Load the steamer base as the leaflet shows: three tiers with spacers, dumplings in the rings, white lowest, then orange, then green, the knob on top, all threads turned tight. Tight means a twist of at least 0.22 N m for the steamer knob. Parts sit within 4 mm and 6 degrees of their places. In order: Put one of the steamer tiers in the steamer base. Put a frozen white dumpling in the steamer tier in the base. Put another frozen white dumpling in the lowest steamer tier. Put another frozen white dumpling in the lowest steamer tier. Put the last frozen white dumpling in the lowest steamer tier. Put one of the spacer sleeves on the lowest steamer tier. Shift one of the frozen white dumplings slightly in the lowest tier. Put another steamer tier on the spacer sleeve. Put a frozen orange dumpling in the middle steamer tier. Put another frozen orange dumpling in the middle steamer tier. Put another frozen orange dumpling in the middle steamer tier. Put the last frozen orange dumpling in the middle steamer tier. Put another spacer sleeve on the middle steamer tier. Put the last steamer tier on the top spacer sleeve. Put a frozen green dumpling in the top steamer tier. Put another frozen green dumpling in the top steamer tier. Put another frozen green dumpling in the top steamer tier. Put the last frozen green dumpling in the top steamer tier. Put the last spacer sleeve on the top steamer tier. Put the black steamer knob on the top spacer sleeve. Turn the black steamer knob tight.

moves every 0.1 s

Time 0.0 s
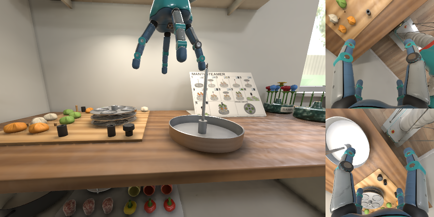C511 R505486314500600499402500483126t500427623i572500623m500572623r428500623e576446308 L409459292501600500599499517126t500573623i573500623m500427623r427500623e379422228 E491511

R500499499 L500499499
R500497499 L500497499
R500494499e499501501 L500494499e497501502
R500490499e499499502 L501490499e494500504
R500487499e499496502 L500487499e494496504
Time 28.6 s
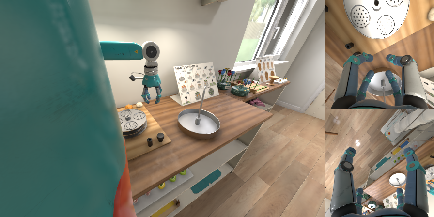C532 R583481256499600500449500586126t500427623i572500623m500572623r428500623e601459193 L486563373500600500428500569043t500529623i528500623m500472623r472500623e419504347 E560532

L460514499500482500500e469500481
L460513498500482500500e471501480
L459513498500482500500e473501479
L460513499500483500500
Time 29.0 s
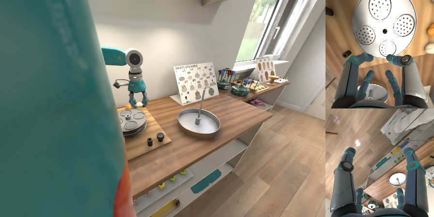C532 R583480256499600500449500586126t500427623i572500623m500572623r428500623e601458193 L469569373500600500412500547043t500529623i528500623m500472623r472500623e406503338 E560532

L462513498500484500500
L465512498500485500500
L473509499500488500500
L481506499501491501500
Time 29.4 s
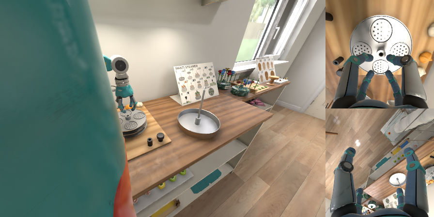C532 R583480256500600500449500586126t500427623i572500623m500572623r428500623e601459193 L454575372500600500404500527043t500529623i528500623m500472623r472500623e397504330 E560532

L490502499
L496500500500498500500
hold
L499499500
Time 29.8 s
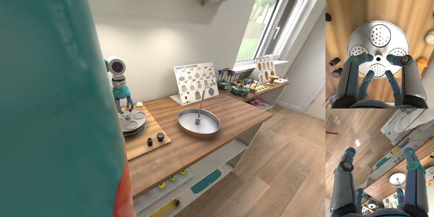C532 R583480256500600500449500586126t500427623i572500623m500572623r428500623e601459193 L451576372500600501402500522043t500529623i528500623m500472623r472500623e396504329 E560532

L499499499
hold
hold
hold
L504507500500502500500
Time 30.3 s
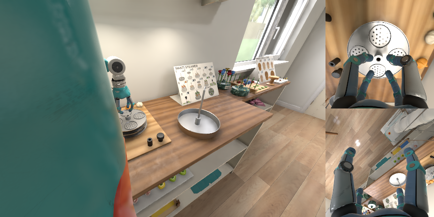C532 R583480256500600500449500586126t500427623i572500623m500572623r428500623e601459193 L451576372500600501402500522043t500529623i528500623m500472623r472500623e396504328 E560532

L507516501499503500500
L505520501
L501520500
L500518499
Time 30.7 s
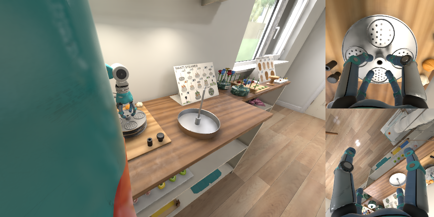C532 R583480256500600500449500586126t500427623i572500623m500572623r428500623e601459193 L453584372500600500403500524043t500529623i528500623m500472623r472500623e399508329 E560532

L499515500
L500508500
hold
hold
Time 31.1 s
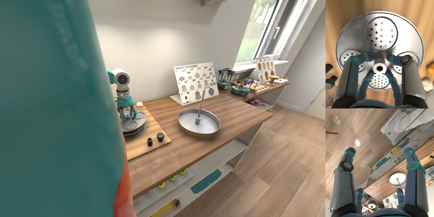C532 R583480256500600500449500586126t500427623i572500623m500572623r428500623e601459193 L453589372500600500403500524043t500529623i528500623m500472623r472500623e401511329 E560532

hold
Lt500495500i496500500m500504500r504500500
Li495500500m500505500r505500500
Lt500494500i495500500m500505500r505500500
Lt500494500i495500500m500505500r505500500
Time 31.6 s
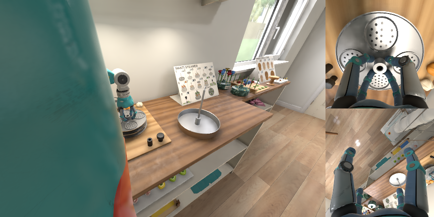C532 R583480256500600500449500586126t500427623i572500623m500572623r428500623e601459193 L453588372500600500403500524035t500524623i524500623m500476623r476500623e401511329 E560532

Lt500495500i495500500m500505500r505500500
Lt500494500i495500500m500505500r505500500
Lt500499500i495500500m500505500r505500500
Li495500500m500505500r505500500
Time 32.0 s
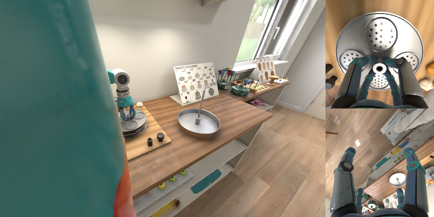C532 R583480256500600500449500586126t500427623i572500623m500572623r428500623e601459193 L453588372500600500403500524025t500519624i520500624m500481623r481500623e401511329 E560532

L500499500i500500499m500501500r505500500
Lt500495498i495500498m500504498r504500498
Lt500489495i487500494m500512494r511500494
Lt500487494i483500492m500515492r514500492
L500497500t500489495m500514493
L500485500r513500494
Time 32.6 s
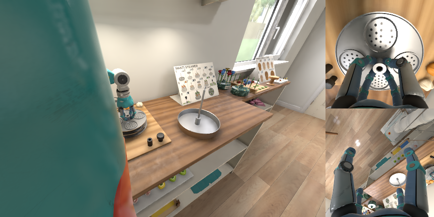C532 R583480256500600500449500586126t500427623i572500623m500572623r428500623e601459193 L453588372500600500403500524022t500518623i519500623m500482623r483500623e401511329 E560532

L501472501500501500500t500489495m500515493r514500493
L509466503500505500500t500488494i482500491m500517492r515500492
L519464507500509500500t500489495i484500492m500515493r514500493
L528468511500514500500t500488494i482500491m500516492r515500492
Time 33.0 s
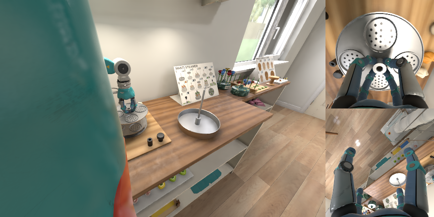C532 R583480256500600500449500586126t500427623i572500623m500572623r428500623e602459193 L457576374500600500405500531022t500518623i519500623m500483623r483500623e401505333 E560532

L534472513500517500500t500486494i480500490m500518491r517500491
L536475513500517500500t500486493i479500489m501519490r518500490
L536474514500518500500
L536474513500518500500
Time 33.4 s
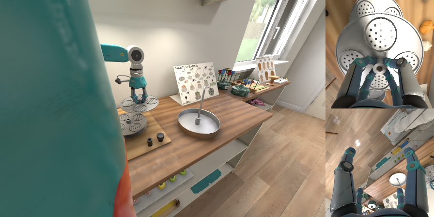C532 R583480256500600500449500586126t500427623i572500623m500572623r428500623e601458193 L472565380499600500416500555022t500518623i518500623m500483623r483500623e411501343 E560532

L537474512500518499500
L536475512500517499500
L536474512500518500500
L536474511500518500500
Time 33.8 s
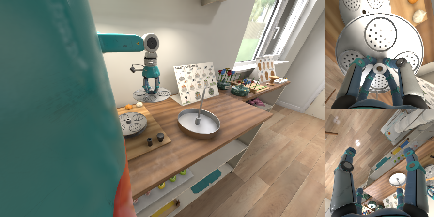C532 R583480256500600500449500586126t500427623i572500623m500572623r428500623e601458193 L489555385500600500434500575022t500518623i518500623m500483623r483500623e424499352 E560532

L537474511501517500500
L537475510501517500500
L537475509500518499500
L538477506500518499500
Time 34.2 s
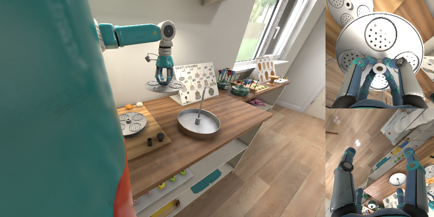C532 R583480256500600500449500586126t500427623i572500623m500572623r428500623e601458193 L505545390500600500456500590022t500518623i518500623m500483623r483500623e440497358 E560532

L538480503500518500500
L539482500501518500500
L539486496500517500500
L539490491500517500500
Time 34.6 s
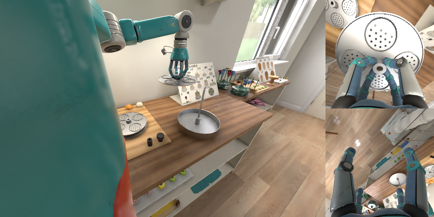C532 R583481256500600500449500586126t500427623i572500623m500572623r428500623e601458193 L522538391500600500482500598022t500518623i518500623m500483623r483500623e457496360 E560532

L539493487501518500500
L540496483500518499500
L539498481500517499500
L537499481500517500500
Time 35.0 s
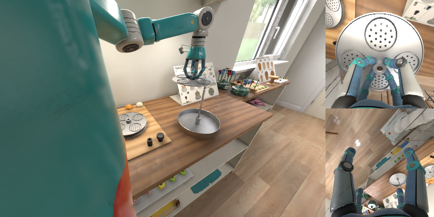C532 R583481256500600500449500586126t500427623i572500623m500572623r428500623e601458193 L539537384500600500509500600022t500518623i518500623m500483623r483500623e472495359 E560532

L534499482500516500500
L526499486501512500500
L518499489501508499500m501519490
L509498494500504499500m501519490
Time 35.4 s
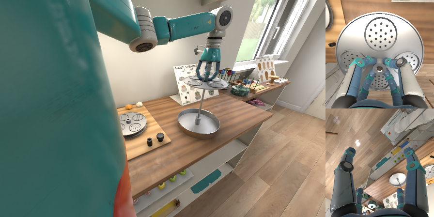C532 R583481256499600500449500586126t500427623i572500623m500572623r428500623e601458193 L552538378500600500527500596022t500518623i518500623m500483623r483500623e483495356 E560532

L503498497m501519489
L500498499500500500500m501519489
Lm501519490
L499497499m501519490
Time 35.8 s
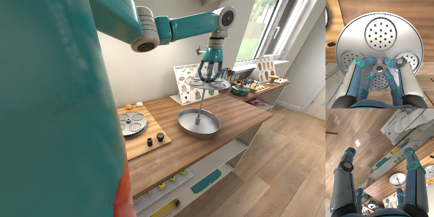C532 R583481256499600500449500586126t500427623i572500623m500572623r428500623e601458193 L553538378500600500528500596022t500518623i518500623m500483623r483500623e484495355 E560532

Lm501519490
Lm501519490
Lm501519490
L499498500m501519490e501504498
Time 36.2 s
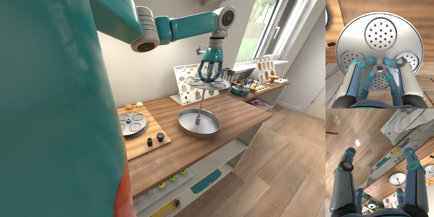C532 R583481256499600500449500586126t500427623i572500623m500572623r428500623e601458193 L553538378500600500528500596022t500518623i518500623m500483623r483500623e484495355 E560532

L498503500501500501500m502519490
L497508500502500502500m502519490
L498507499m502519490
L499505499m502519490
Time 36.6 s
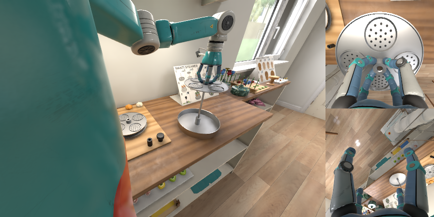C532 R583481256499600500449500586126t500427623i572500623m500572623r428500623e601459193 L552541378498600502528499596022t500518623i518500623m500483623r483500623e485497354 E560532

L499504499m502519490
L499503499m502519490
L499501499m502519490
L499500499m502519490
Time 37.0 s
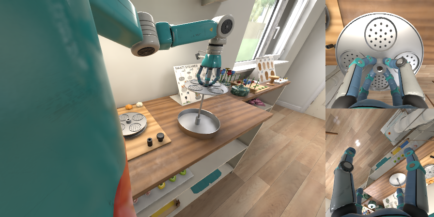C532 R583481256499600500449500586126t500427623i572500623m500572623r428500623e601459193 L552544378498600502528499596022t500518623i518500623m500483623r483500623e485498354 E560532

Lm502519490
Lm502519490
Lm502519490
Lm502519490
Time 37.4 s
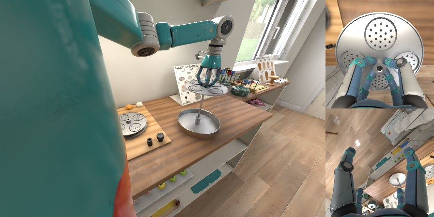C532 R583481256499600500449500586126t500427623i572500623m500572623r428500623e601459193 L552544378498600502528499596022t500518623i518500623m500483623r483500623e485498354 E560532

Lm502519490
Lm502519490
L499499500t500487494i481500490m502517491r517500491
L499509500t500489495i483501491m502515492r515501492
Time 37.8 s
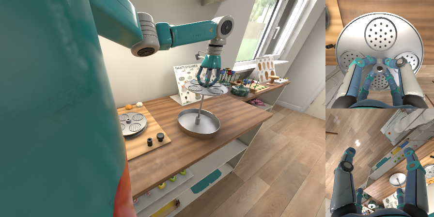C532 R583481256499600500449500586126t500427623i572500623m500572623r428500623e601459193 L552544378498600502528499596022t500518623i518500623m500483623r483500623e485498354 E560532

L499519499501500499500t500490496i485501493m502514494r513501494
L498520499503500494500t500491496i486501493m502512494r512501494
L498515499506500489500i487501494m502512495r511501495
L497513499507500485500t500492496m502511495
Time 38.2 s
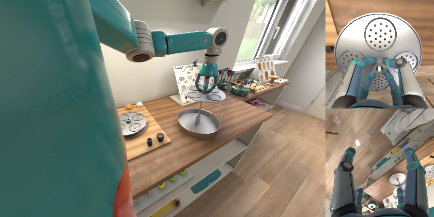C532 R583481256499600500449500586126t500427623i572500623m500572623r428500623e601459193 L552553378506600506528492596022t500518623i519500623m500482623r483500623e479503354 E560532

L497513498508500483500m502511495r510501495
L498513498509500482500i488501494m502511495
L498515498509499482500t500492497m502510496
L498514499508499482500i489501495m502509496
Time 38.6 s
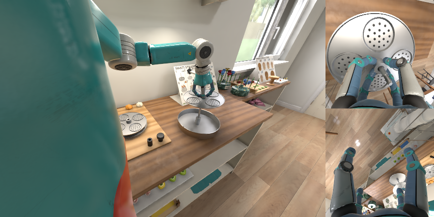C532 R583481256499600500449500586126t500427623i572500623m500572623r428500623e601459193 L552559378531593519523473594023t500519624i518500622m500483622r482500623e464511354 E560532

L499515498507500484500i489501496m502509496r510501495
L499520498506500488500i489501496m502509496r511501495
L500526499504500493500i489501496m502509497r511501495
L501532499502500496500i490501497m502508498r511501495
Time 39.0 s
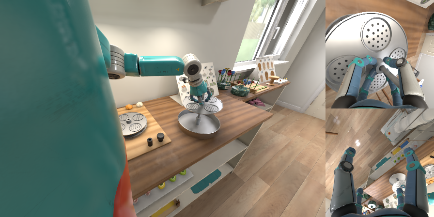C532 R583480256500600500449500586126t500427623i572500623m500572623r428500623e602459193 L552568378546585527517462591024t500520624i518500622m500483622r481500624e456517350 E560532

L501536499i490501497m502508498r512501495
L501536499500499499500i490501496m502508497r512501494
L501535499t500490495i490501496m502508497r512501494
L501528499i490501496m502508497r512501494
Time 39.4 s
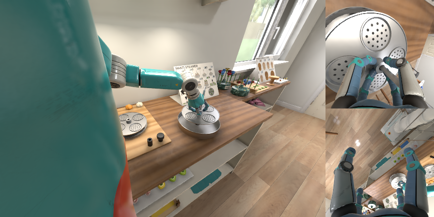C532 R583481256500600500449500586126t500427623i572500623m500572623r428500623e601459193 L552583378547584528515462591024t500520624i519500622m500483622r481500624e458524345 E560532

L501521499i490501497m502507497r512501494
L501511500i490501497m501507497r512501494
Li490502497m501507498r512502494
Li490502497m501507498r512502494
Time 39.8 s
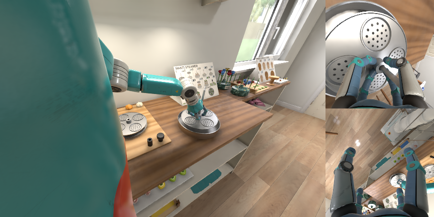C532 R583481256500600500449500586126t500427623i572500623m500572623r428500623e601459193 L552589378546584528515462591024t500520624i519500622m500482622r481500624e459526344 E560532

Li490502497m501507498r512502494
L501500500t500492497i493501498m501505499r509501496
Lt500497499i497500500m500502500r503500499
Lt500501500i501500500m500499500r499500500
Lt500502500i502500500m500498500r498500500
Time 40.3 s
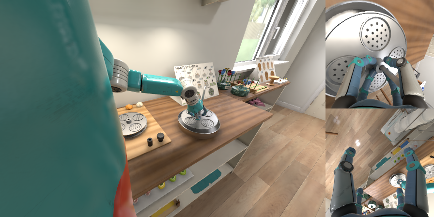C532 R583480256500600500449500586126t500427623i572500623m500572623r428500623e602459193 L552589378547584528515462591026t500521625i520500622m500482623r480500624e459526344 E560532

Lt500503500i503500500m500497500r497500500
Lt500504499i504500500m500496500r496500499
Lt500505499i507500501m500493501r494500500
Lt500503499i508500501r496500500
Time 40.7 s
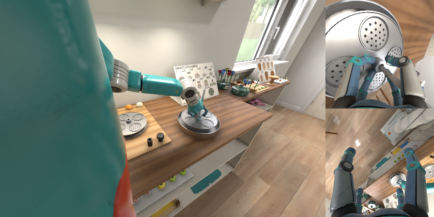C532 R583481256500600500449500586126t500427623i572500623m500572623r428500623e601459193 L552589378547584528515461591034t500526624i523500622m500478622r477500623e459526344 E560532

Lt500501499i508500501m500493501
Li508500502m500494501
L498499499t500499500i508500502m500494501
L497490499m500494501
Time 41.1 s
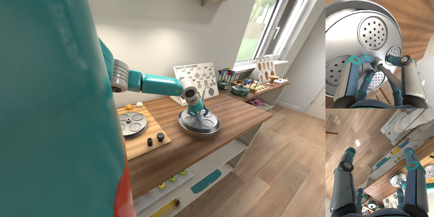C532 R583481256500600500449500586126t500427623i572500623m500572623r428500623e601459193 L552589378547584528515461591039t500526623i527500622m500474623r474500624e459526344 E560532

L493480497m500495501
L481478490499499500500i499500500m500501500
L468482481498498501500i495500500m500503500
L461481477496494501500i494500500
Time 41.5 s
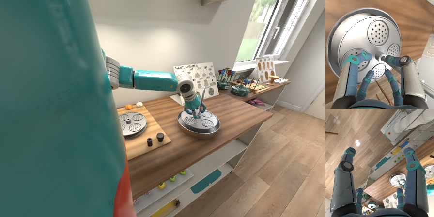C532 R583481256499600500449500586126t500427623i572500623m500572623r428500623e601459193 L544581373546585527514463592041t500526623i531500624m500472623r474500624e450524345 E560532

L459478479494489501500
L458482490492486501500
L457488502491485502500m500501500
L456497515492485502500
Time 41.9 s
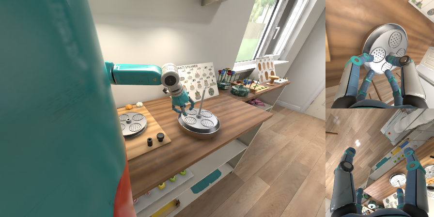C532 R583481256499600500449500586126t500427623i572500623m500572623r428500623e601459193 L526574369539588526496473596039t500526623i526500624m500474623r474500624e434520344 E560532

L456503524492485502500
L454505528492484502500
L455505527493484502500
L454505527494484503500e479485499
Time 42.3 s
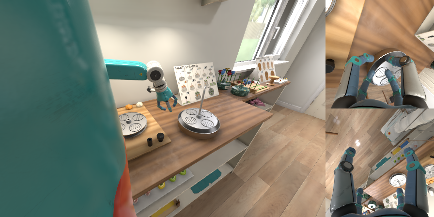C532 R583481256499600500449500586126t500427623i572500623m500572623r428500623e601459193 L507576379531592524474484595038t500526623i526500624m500474623r474500624e423515343 E560532

L453505525494484503500
L453505523494484502500
L452506522495484502500
L452505521495484503500
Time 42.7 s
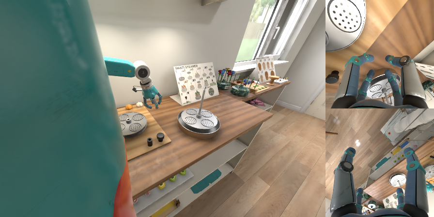C532 R583481256499600500449500586126t500427623i572500623m500572623r428500623e601459193 L486579390522595522453491588038t500526623i526500624m500474623r474500624e414509342 E560532

L451505520495484503500
L450505518496484503500
L450505517497484503500
L450505515497484503500
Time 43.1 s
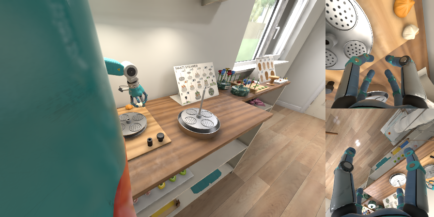C532 R583480256500600500449500586126t500427623i572500623m500572623r428500623e601459193 L464582398513597520433494574038t500526623i526500624m500474623r474500624e408506339 E560532

L449505514497483503500
L449505512497483504500
L449505511498483504500
L449505510498483503500
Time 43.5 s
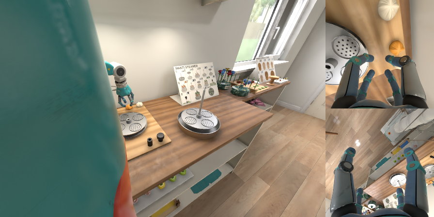C532 R583480256500600500449500586126t500427623i572500623m500572623r428500623e601459193 L442584403503598518417493555038t500526623i526500624m500474623r474500624e404504337 E560532

L448505508498484503500
L450505507499484504500
L455504505500485504500
L464503504500489503500
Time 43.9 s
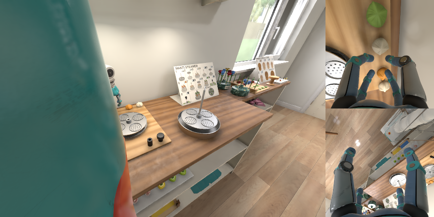C532 R583480256500600500449500586126t500427623i572500623m500572623r428500623e601459193 L421587406495599516407490534038t500526623i526500624m500474623r474500624e403503336 E560532

L475502503500493502500
L486501502500495501500
L494499501
hold
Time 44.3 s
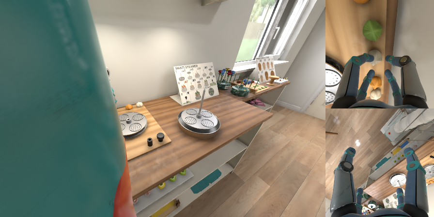C532 R583480256500600500449500586126t500427623i572500623m500572623r428500623e601459193 L413588407492599515404488527038t500526623i526500624m500474623r474500624e403504335 E560532

hold
hold
L502509498t500507500i507500500m500492500r492500500
L505519497t500512500i512500500m500487500r487500500
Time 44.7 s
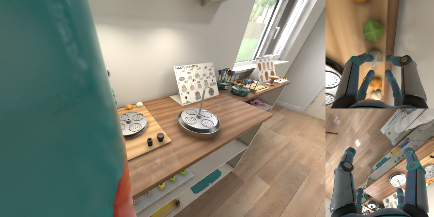C532 R583480256500600500449500586126t500427623i572500623m500572623r428500623e601459193 L414591406492599515404488527044t500529624i529500624m500471623r471500624e403504336 E560532

L505522498
L502520499i507500499
L500518499r497500499
L500515500m500499500
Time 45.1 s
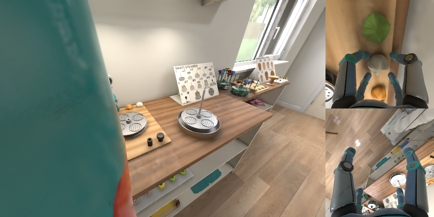C532 R583480256500600500449500586126t500427623i572500623m500572623r428500623e601459193 L415600406492599515404488527063t500538623i538500623m500462623r462500623e408511336 E560532

L500508500i501500500
hold
L499500499501500501500
hold
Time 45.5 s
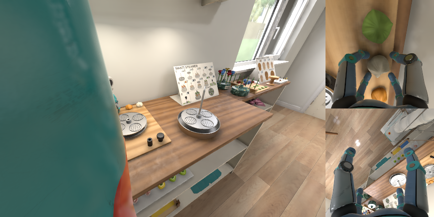C532 R583481256500600500449500586126t500427623i572500623m500572623r428500623e601459193 L415601406491598516404487527062t500538623i538500623m500462623r462500623e409512336 E560532

hold
Lt500495499i496500500m500504500r504500500
Lt500494500i495500500m500505500r505500500
hold
Lt500495500i495500500m500505500r505500500
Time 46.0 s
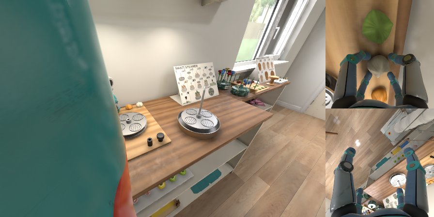C532 R583481256500600500449500586126t500427623i572500623m500572623r428500623e601459193 L415601406491598516404487527054t500533623i534500623m500465623r466500623e409512336 E560532

Lt500495500i495500500m500505500r505500500
Lt500495500i495500500
Lt500495500i495500500m500504500r505500500
Lt500500499i501500500m500499500r505500500
Li501500500r502500500
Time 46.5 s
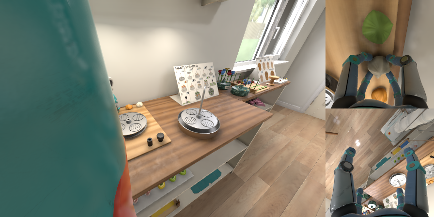C532 R583480256500600500449500586126t500427623i572500623m500572623r428500623e601459193 L415601406491598515404487527047t500529623i531500623m500468623r471500623e409512336 E560532

Lt500496499i495500499m500504499r503500499
L499497500i495500499
L500483500
L501468498r503500499
L506464487e474475491
